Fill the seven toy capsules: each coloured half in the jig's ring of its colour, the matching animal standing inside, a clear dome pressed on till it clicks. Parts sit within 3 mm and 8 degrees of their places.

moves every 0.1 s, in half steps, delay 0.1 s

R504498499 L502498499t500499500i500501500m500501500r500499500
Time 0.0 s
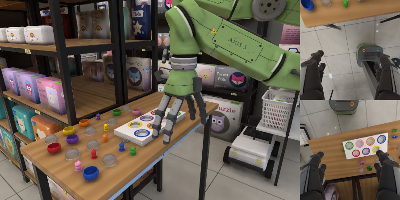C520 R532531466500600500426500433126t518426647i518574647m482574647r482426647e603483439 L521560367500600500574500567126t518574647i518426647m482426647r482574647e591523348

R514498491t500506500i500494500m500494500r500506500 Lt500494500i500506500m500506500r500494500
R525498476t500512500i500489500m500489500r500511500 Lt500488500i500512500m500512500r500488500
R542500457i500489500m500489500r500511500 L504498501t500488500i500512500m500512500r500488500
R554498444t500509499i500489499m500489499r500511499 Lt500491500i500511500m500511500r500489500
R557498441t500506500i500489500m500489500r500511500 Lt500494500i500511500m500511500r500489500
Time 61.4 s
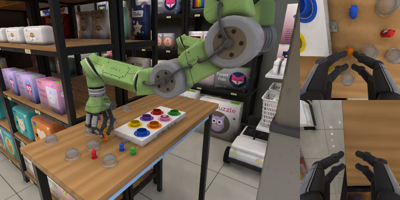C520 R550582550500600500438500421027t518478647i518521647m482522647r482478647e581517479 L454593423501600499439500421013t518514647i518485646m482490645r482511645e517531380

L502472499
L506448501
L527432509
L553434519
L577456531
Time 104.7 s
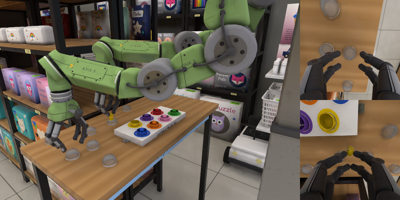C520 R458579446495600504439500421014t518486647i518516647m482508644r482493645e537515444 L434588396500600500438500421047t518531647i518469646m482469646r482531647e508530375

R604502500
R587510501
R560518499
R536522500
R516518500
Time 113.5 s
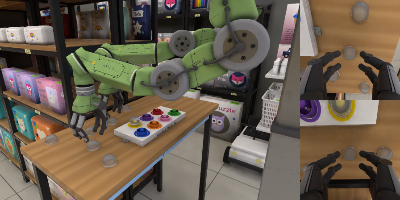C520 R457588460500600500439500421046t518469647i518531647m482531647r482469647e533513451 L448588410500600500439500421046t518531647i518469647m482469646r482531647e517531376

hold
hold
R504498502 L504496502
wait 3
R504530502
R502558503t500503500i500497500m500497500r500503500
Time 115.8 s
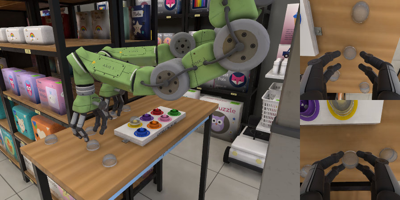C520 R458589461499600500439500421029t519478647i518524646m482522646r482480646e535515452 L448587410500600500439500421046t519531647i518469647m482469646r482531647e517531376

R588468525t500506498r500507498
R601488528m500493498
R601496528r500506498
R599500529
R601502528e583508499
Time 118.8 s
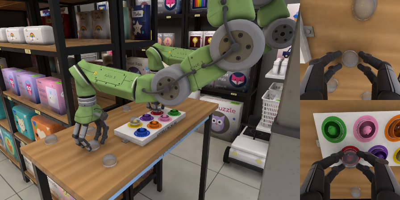C520 R508589476500600500439500421031t519478647i518524647m482523647r482479647e581527450 L448598410500600499439500421039t518527647i518473646m482472646r482527647e517535376

Rt500497500i500503500m500503500r500497500 L503498500t500495500i500505500m500504500r500495500
R502494499t500494500i500506500m500506500r500493500 Lt500495500i500505500m500504500r500495500
R500472500t500493500i500507500m500507500r500492500 Lt500499500i500501500m500501500r500494500
R492450503i500504500r500493500 Lt500497499i500505499m500504499r500495499
R461450525501500502500 Lt500496498i500507497m500507498r500493497
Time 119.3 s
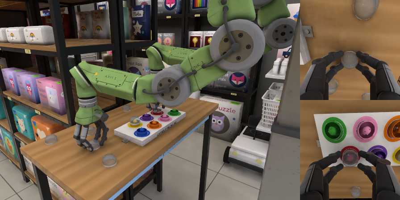C520 R509587475500600500439500421042t519471647i518530647m482528647r482473647e581527450 L448598410500600499439500421029t519522647i518477647m482476647r482522647e517535376

R426466545 L502494499r500494498
R406484558501500502500 L500472500i500507498r500495498
R400494561 L502446503
R403498561502500503500 L516424510i500506499
R406500558 L536418520r500494498
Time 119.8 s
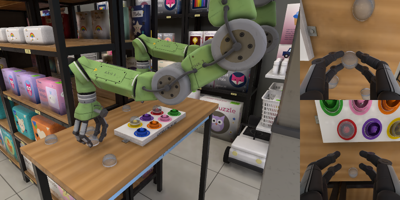C520 R490580487500600501439500421047t519469647i518532647m482531647r482469647e562521458 L448592410500600500439499421027t519521646i518478646m482477646r482521647e518533376

R420512550504500505500 L563438535
R437526539 L585470547
R460534526502500506500 L600490546
R478530514 L605498537
R492522506 L609502526
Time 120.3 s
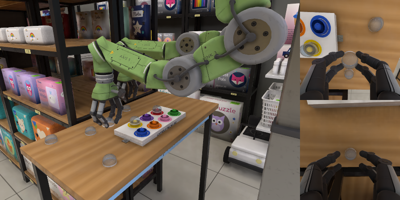C520 R470584499498600502439500421047t519469647i518532647m482531647r482469647e543516467 L464580419499600499439499421028t519521646i518478646m482477646r482521646e526528374

R498510501 L609506519
R500502500 L595516512
L577526508
L551530503
L525528503
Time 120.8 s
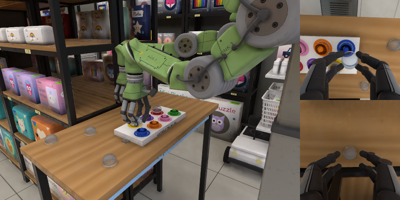C520 R469587500497600502439500421047t519469647i518532647m482531647r482469647e541516468 L489583424499600499439499421028t519521646i518478646m482477646r482521646e537527364

R502500499 L510522500
L504512499502502499500
hold
hold
hold
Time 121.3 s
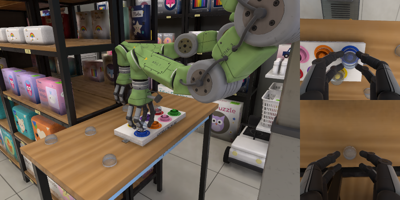C520 R469588500497600502439500421047t519469647i518532647m482531647r482469647e542517468 L492588425500600500438500421028t519521646i518478646m482477646r482521646e539529363

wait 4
L502500499
hold
hold
hold
R501532502 L502504499
R501560502t500503500i500496500m500497500r500503500 L500508497t500497500i500504499m500505499r500496499
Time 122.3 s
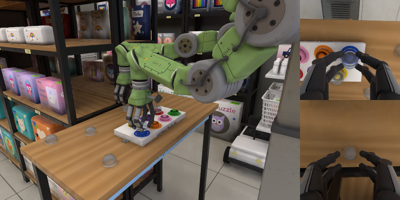C520 R469588500497600502439500421047t519469647i518532647m482531647r482469647e542517468 L492588425500600500438500421028t519521646i518478646m482477646r482521646e539529363

R503556500t500506500i500494500m500495500r500505500 L499508498t500499500i500502500m500502500r500499500
R501530502m500495500 L500506500t500501500i500499500m500499500r500501500
R503512500t500506500i500494500m500495500r500505500 Li500499500m500499500r500501500
Rt500506500i500494500m500495500r500505500 Lt500502500i500498500m500498500r500502500
Rt500506500m500495500r500505500 Lt500503500i500498500m500497500r500502500
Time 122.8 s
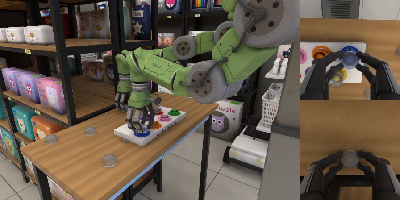C520 R468598500497600502439500421035t519475647i518526647m482527647r482474647e540519469 L492590424500600500438500421030t519523646i518476647m482476646r482523647e539529363

Rt500501500i500499500m500495500r500505500 L502494499t500506500i500494500m500494500r500507500
Rm500495500r500505500 L500472500t500507500i500493500m500494500r500508500
Rm500500499r500505500 L493450501
Rt500505499i500494499m500496499r500503499 L459450499t500503500
R503498498t500508498i500490498m500493498r500506498 L422464498501500502500
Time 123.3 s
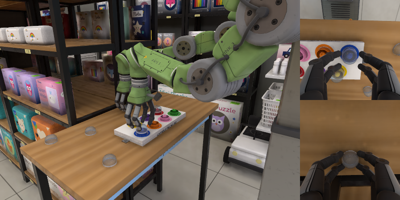C520 R468598500496600502439500421032t519477647i518525647m482523647r482479647e540519469 L492584424500600500438500421044t519530646i518470647m482470647r482530647e538527363

R502476499m500492498 L401482497
R504446499 L395494496
R519422492 L394498494500500503500
R539418482i500492498 L395498493501500504500
R562440469e556504474 L397498492e430510537
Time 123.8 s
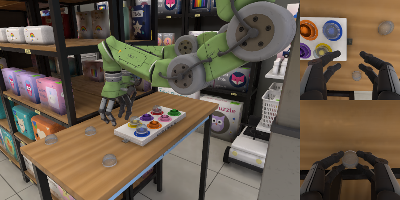C520 R470589500496600503439500421029t519479647i518524647m482522646r482480647e543518467 L466580424500600501438501421046t519531646i518469647m482469647r482532647e526527375

R583468460e574514468 L395498493501500504500e426506535
R595490456e584520462 L394498497e455504520
R598498456 L394498497501498504500
R597500455 L394498497
R597500455 L392498495502500503500
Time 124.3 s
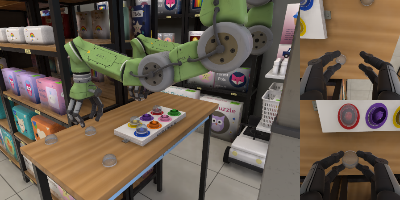C520 R490580490495600503439499421029t519479647i518524647m482522646r482480647e564523458 L439580422498600502439500421046t519531646i518469647m482469647r482532647e507526383

R597502455 L395500496
R598502454 L398502496502500506500
R598502454e588514464 L411514496e456484512
R595504456 L432528497
R584516462 L456532499
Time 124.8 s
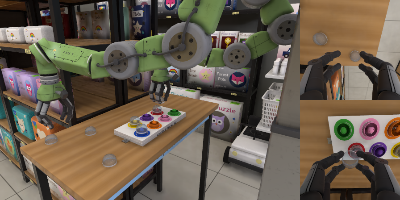C520 R515580479495600503439500421029t519479647i518524647m482522646r482480647e589527448 L411581421497600503439501421046t519531646i518469647m482469647r482532647e485519389

R568526470 L476524501501500504500
R542532479 L493520501
R521528491 L498510501
R508520497 L500504500
R504512499
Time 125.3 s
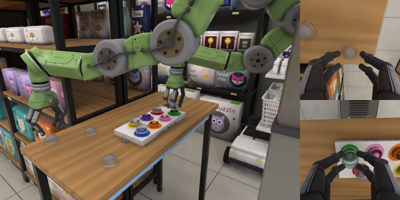C520 R529586472496600503439500421029t519479647i518524647m482522646r482480647e603529442 L405587421496600503439500421046t519531646i518469647m482469647r482532647e479518390

hold
hold
Re494512502 L503498500
hold
hold
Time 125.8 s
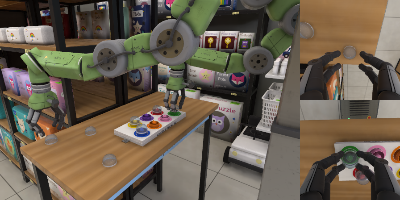C520 R529588472497600502439500421029t519479647i518524647m482522646r482480647e603530442 L404588421495600503439500421046t519531646i518469647m482469647r482532647e479519390

R500500500
hold
hold
R503502500 L503530500
R501506502t499504499i500494499m500495499r500504499 L503558500t500498500i500503500m500503500r500497500
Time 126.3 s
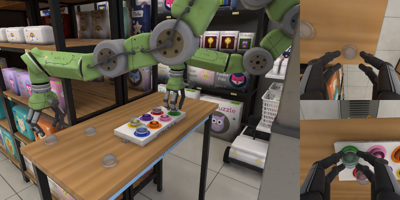C520 R529588472497600502439500421029t519479647i518524647m482522646r482480647e603530442 L404588421495600503439500421046t519531646i518469647m482469647r482532647e479519390

R501508502t500501500i500498500m500498500r500501500 L504556499t500495500i500505500m500505500r500495500
R501506502t500499500i500501500m500501500r500499500 L502530499i500505500r500495500
Rt500499500i500501500m500501500 L503512500t500495500i500505500m500505500r500495500
Rt500498500i500502500m500502500r500498500 Lt500495500i500505500m500505500r500495500
Rt500498500i500502500m500503500r500497500 Li500505500m500505500r500495500
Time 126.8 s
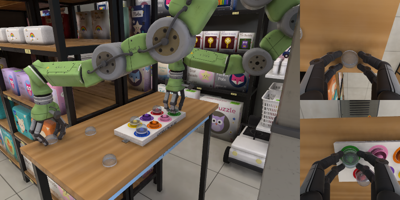C520 R529589472497600502439500421032t519477647i518525647m482523647r482479647e603531442 L404598421496600503439500421037t519526646i518473647m482474646r482527647e478521390

R502496499t500494500i500506500m500506500r500493500 Lt500495500i500505500m500505500r500495500
R501472502t500491499i500507499m500508499r500491499 Lt499500500i500505500m500505500r500495500
R500450510t499505499i500495499m500496500r500504500 Lt500499499i500503499m500503499r500497499
R495452542499500498500t499507499i500494499m500495500r500505500 Lt500496499i500508498m500507498r500493498
R491466576t500505500i500494500m500495500r500505500 L502496499i500507498m500506498
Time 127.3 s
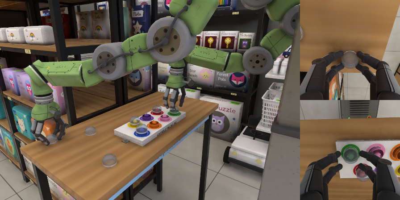C520 R529583474496600502439500421039t519474647i518528647m482527647r482474647e601528443 L405598421495600504439500421030t518523646i518477647m482478647r482523647e478521390

R488482595499500498500t500505500i500495500m500495500r500505500 L502472499t500496499i500504499m500504499r500495498
R491494601500500497500t500505500i500495500m500495500r500505500 L504444502
R497498604i500495500m500495500r500505500 L522420508i500504499
R505498603500500500500t500505500i500495500m500495500r500505500 L546414517i500505498m500505498r500495498
R511498601500500500500t500505500i500495500m500495500r500505500 L576438529t500496499i500506498m500506498r500494498
